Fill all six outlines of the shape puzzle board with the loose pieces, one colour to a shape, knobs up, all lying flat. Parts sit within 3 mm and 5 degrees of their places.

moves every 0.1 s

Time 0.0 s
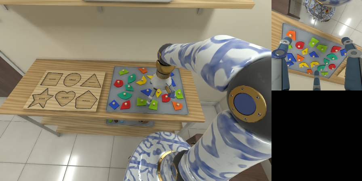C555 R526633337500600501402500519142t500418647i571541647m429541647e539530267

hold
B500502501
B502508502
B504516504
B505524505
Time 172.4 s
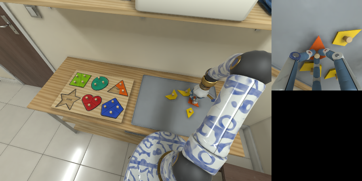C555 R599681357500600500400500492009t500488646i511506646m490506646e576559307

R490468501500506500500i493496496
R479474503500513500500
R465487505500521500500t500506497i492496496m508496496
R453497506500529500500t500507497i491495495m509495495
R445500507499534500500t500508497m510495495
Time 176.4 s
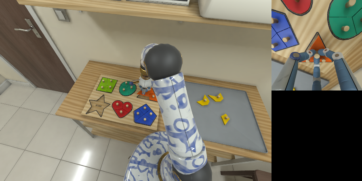C555 R512673369500600500520500598008t500488646i511506646m490506646e515555308

hold
R501507499500499500500
R502515499
R503517499500499500500
R502515499500499500500
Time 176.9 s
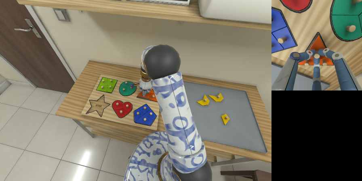C555 R513678368500600500519500598008t500488646i511506646m490506646e515558310

R501512499
R500509500
R500507500
R500505500
hold
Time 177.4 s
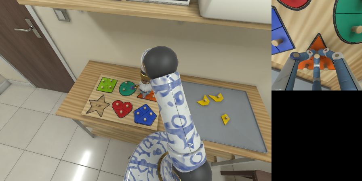C555 R513683368500600500518500598008t500488646i511506646m490506646e515560313

R500500500
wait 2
R500500500t500504498i495497497m505497497
Rt500501500i499500500m501500500
Rt500499500i501500500m499501500
Rt500498500i501501500m499501500
Rt500498500i502501500m498501500
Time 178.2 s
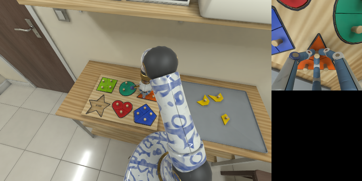C555 R513683368500600500518500598013t500486646i513507646m488507646e515560313

Rt500497500i502501500m498501500
Ri502501500m498501500
Rt500498500m497502500
hold
Rt500499500
R501493500t500496500i504502500m496502500
R502482500500499500500t500496500
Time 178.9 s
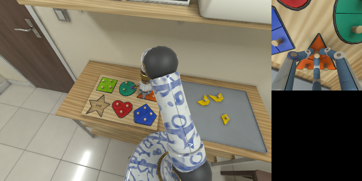C555 R513682368500600500518500598020t500482646i515509646m484509646e515560312

R510476498500496500500
R524480497500491500500
R541488496500486500500t500499500
R555495494500481500500
R563499493500478500500
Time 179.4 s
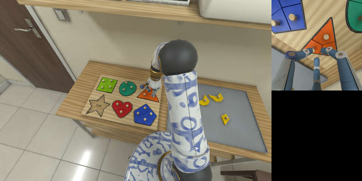C555 R529674367500600501498499600027t500479646i519510646m482511646e526553309

R566500493499477500500
R565500493499477500500
R565500494500476500500
R566500493500476500500
R566500493500477500500e537504499
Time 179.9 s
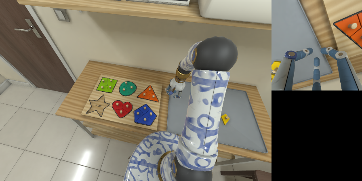C555 R561674364499600500460500592027t500479646i519510646m482511646e549552310

R566500493500477500500
R565500493500476500500
R565500494501476499500
R566500493501477499500
R562500494500478500500
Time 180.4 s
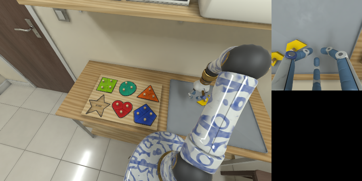C555 R600674360500600500423500564027t500479646i519510646m481511646e570556308

R557500494500480500500
R544505496501484500500
R527511497501490499500
R512512499500495499500
R504507500
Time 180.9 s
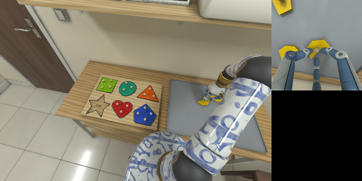C555 R619677358499600500410499543027t500479646i519510646m481511646e583564306

hold
hold
hold
R498506500
R496512500t500502500i498499500m502499500
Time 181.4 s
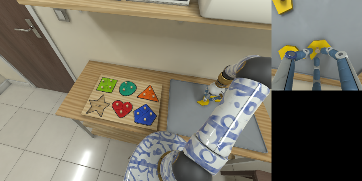C555 R620679358500600500410500543027t500479646i519510646m481511646e583564307

R497514500t500502499i497498499m504498499
R499512500t500501500i499500500m502499500
R500508500t500504500i496498500m504498500
Rt500503501
Rt500504500m504498500
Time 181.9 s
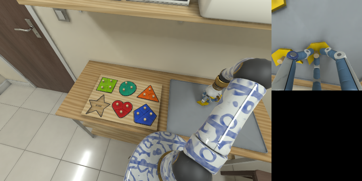C555 R619684358500600500410500543018t500483646i515508646m486508646e584567309

Rt500504500i496498500m504498500
Rt500505500m504498500
Ri496498500m504497500
Rt500501500i499500500m501499500
Rt500503498i495497497m505497497
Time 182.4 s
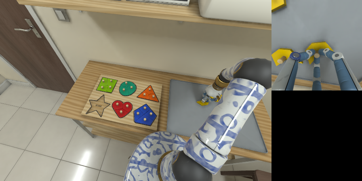C555 R619684358500600500410500543011t500486647i512507647m489507647e584567309

Rt500507496i491495495m509495494
R500498500t500508496i489494494m511493493
R500487500t500508496i490494494m510494494
R498476500500501500500
R490470499500504500500i491495495
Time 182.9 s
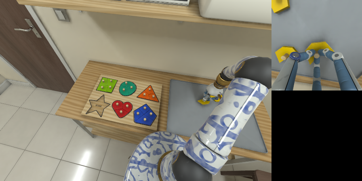C555 R619680358500600500410500543008t500487646i510506646m490506646e582564307

R479471498500509500500
R462481497500517500500
R448493496500523500500
R440499496499526500500
R437499495499528500500e458484502
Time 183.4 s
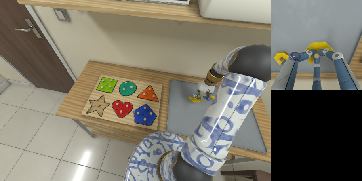C555 R597671356500600501428500570008t500487646i510506646m490506646e567552305

R436499495500528500500e457486500
R435499495500528500500e459488498
R435500495499528501500e460490497
R436500495499528501500
R436500495500529500500
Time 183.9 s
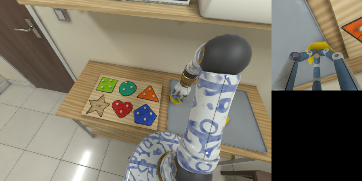C555 R562671354500600500473500596008t500487646i510506646m490506646e545546303

R436500495500529500500
R436500495500528500500
R436500495500528501500
R436499495500529501500
R436499495500529501500
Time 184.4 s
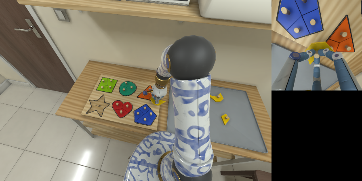C555 R528671351500600501525499597008t500487646i510506646m490506646e524545299

R435500495500529500500
R436500495500528500500
R436500496500528501500
R436500496500529501500
R437500495500528500500
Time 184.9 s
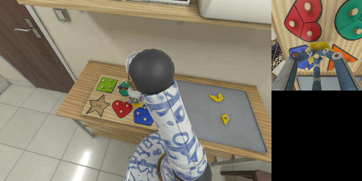C555 R493671348500600500570500571008t500487646i510506646m490506646e504549293

R436499495500528500500e461516484
R435499496500529501500
R436500496501529501500
R436500495501528500500
R438500495500527500500
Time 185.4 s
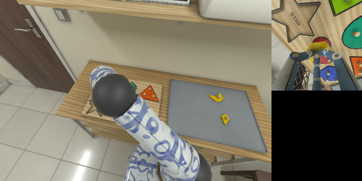C555 R459671345501600500596499527008t500487646i510506646m490506646e484560285

R447503496500524501500
R459507498501519501500
R475513499501511501500
R489516500500505501500i492494495
R498511500
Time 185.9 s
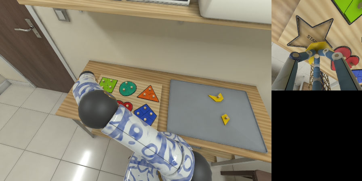C555 R440676344500600500600500498008t500487646i510506646m490506646e475571283

R501504500
hold
hold
hold
hold
R500505499500502500500m509493495
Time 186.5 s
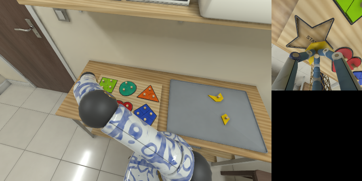C555 R440677344500600500600500498008t500487646i511506646m490506646e475571284

R500511499500504500500
R500512499
R500509499
R501507499
R501505500
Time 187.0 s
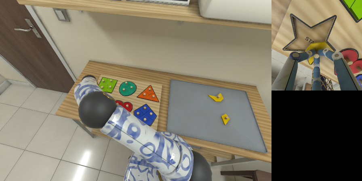C555 R440682343500600500600500495008t500487646i511506646m490506646e473574284

R501503500
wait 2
Rt500506497i494496497m507495496
Rt500502499i498499499m502498499
Rt500499500i501500500m499500500
Rt500499500i501501500m499501500
Rt500498500i501501500m498501500
Rt500498500i502501500m498501500
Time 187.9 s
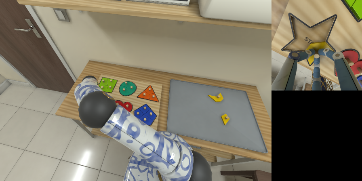C555 R440683343500600500600500495012t500485646i512507646m488507646e473574284

Rt500497500i502501500m498501500
Ri502501500m497502500
Ri502501500
Ri502501500m498501500
R500497500t500497500i503502500m497502500
R501487500t500496500i503502500m496502500
R505478499t500497500
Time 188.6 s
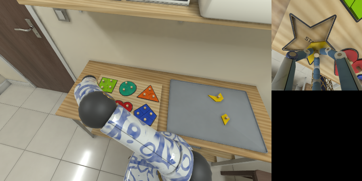C555 R440682343500600500600500495022t500481646i516509646m484509646e474573284

R518478498500501500500
R533484497500502499500
R549491496500503499500e517475494
R560496494500503500500e520474497
R565499493500504500500
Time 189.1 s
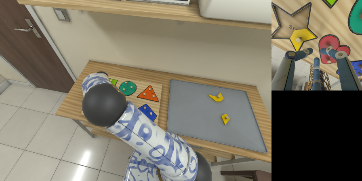C555 R457674342500600500600500492026t500479646i518510646m481511646e482560281

R565500494500504499500
R565500494499503499500
R565500494499503499500
R565500494500504499500
R565500494500504499500
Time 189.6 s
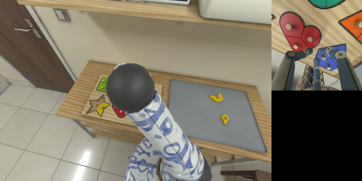C555 R495674338500600501599501484026t500479646i518510646m481511646e497549285

R565499494499504500500
R564500494499504500500
R564500494500504499500
R564500494500503499500
R564500494500503499500
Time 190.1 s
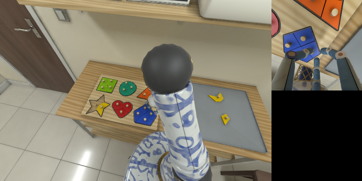C555 R529674335499600500597501478026t500479646i518510646m481511646e515544292

R564500495500504499500
R563500494500504499500
R564500494500503500500
R565500494500503500500e529505515
R565500495500504499500e528507515
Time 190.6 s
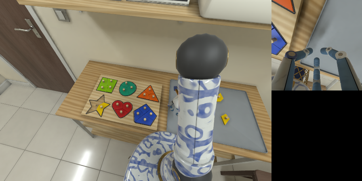C555 R564674332499600501596501472026t500479646i518510646m481511646e532544300

R564500495500504499500
R564500494500504499500
R564500494500504499500
R563499495500503499500
R564500495500503499500
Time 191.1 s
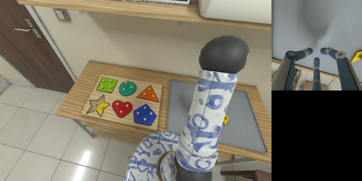C555 R595674330499600500594501465026t500479646i518510646m481511646e551549307

R565500494500504499500
R564500494500504500500
R563500494500503500500
R560500495500503499500
R552501496501503499500
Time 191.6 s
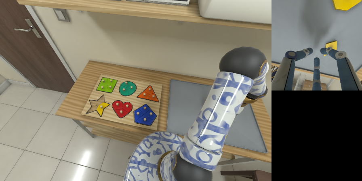C555 R632674327499600499591501459026t500479646i518510646m481511646e571560311

R535507497501502499500
R519513498
R508510500500501499500
hold
hold
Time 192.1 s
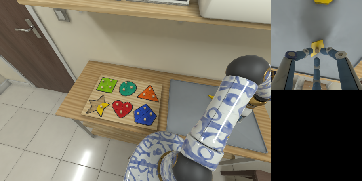C555 R643678326499600500590500457026t500479646i518510646m481511646e579567312

hold
R500506500
R501513500t500502500i499500500m502499500
R501515500t500503499i497499499m504498499
R500513500t500502500i499500500m501499500
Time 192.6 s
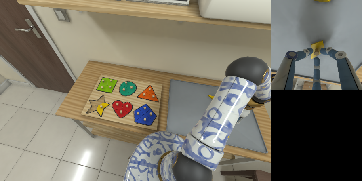C555 R643682326500600500590500457024t500480646i517510646m483510646e580569312

R499508500t500504500i497498500m504498500
Ri498498501
Rt500504500i497498500m504498500
Rt500504500i497498500m504498500
Rt500504500i496498500m504498500
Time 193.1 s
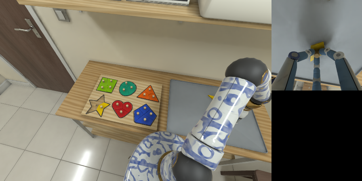C555 R643684326500600500590500457014t500486646i514508646m487508646e581570313

Rt500504500m504498500
Rt500501499i499499499m502499499
Rt500503498i495497497m506496497
Rt500506496i491495494m509494494
R500498500t500508496i490495494m510494493
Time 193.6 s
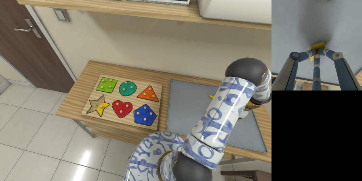C555 R643684326500600500590500457009t500488646i512506646m489506646e581570313

R500487500t500507497m509495494e494495500
R498475500500499500500i491495496
R490470501500495500500
R480471503500490500500
R462481506500483500500
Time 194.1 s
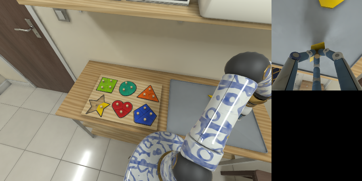C555 R639673326500600500593500463008t500488646i511506646m490506645e574562310

R447493508500476500500
R439499509500472500500
R436500510499471501500
R435500510499470501500
R435500510499470501500
